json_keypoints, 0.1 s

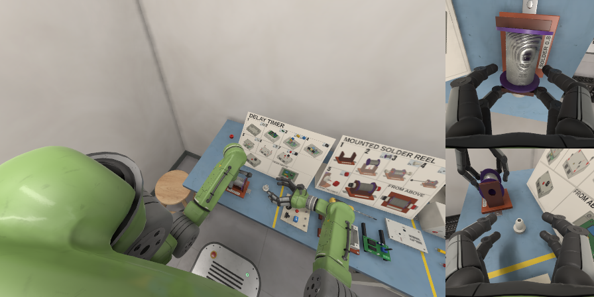R 489 -63 63, 23 87 -43, 97 -25 0, 75, tips 19 -45 146, 18 45 147, -18 45 147, -18 -45 146. L 447 157 62, 14 8 -99, -99 -5 -14, 74, tips 18 45 147, 18 -45 146, -18 -21 144, -18 21 144. Base. Head 26 51. Camera 101 34 753, 57 27 -78, 43 -90 0
{"right": {"points": [461.8, -167.9, 114.0, 443.4, -51.0, 62.7, 535.1, -74.9, 62.8], "thumb": [18.5, -45.4, 146.2], "index": [18.4, 45.4, 146.8], "middle": [-18.4, 45.3, 146.7], "ring": [-18.4, -44.9, 146.5]}, "left": {"points": [430.6, 147.2, 180.0, 400.8, 154.8, 54.8, 493.7, 159.5, 68.3], "thumb": [18.4, 45.2, 146.6], "index": [18.4, -44.8, 146.4], "middle": [-18.4, -21.0, 144.0], "ring": [-18.4, 20.5, 143.6]}, "base": [0.0, 0.0, 0.000], "head": [0.450, 0.888]}

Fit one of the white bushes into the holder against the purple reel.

{"right": {"points": [461.7, -168.1, 114.0, 443.3, -51.2, 62.8, 535.0, -75.1, 62.9], "thumb": [18.5, -45.3, 146.2], "index": [18.4, 45.9, 146.6], "middle": [-18.4, 45.5, 146.9], "ring": [-18.4, -45.7, 146.8]}, "left": {"points": [430.7, 146.0, 180.1, 401.0, 153.6, 54.9, 493.7, 158.4, 68.4], "thumb": [18.4, 45.4, 146.5], "index": [18.4, -45.0, 146.1], "middle": [-18.4, -32.0, 143.0], "ring": [-18.4, 31.5, 142.6]}, "base": [0.0, -0.1, 0.000]}
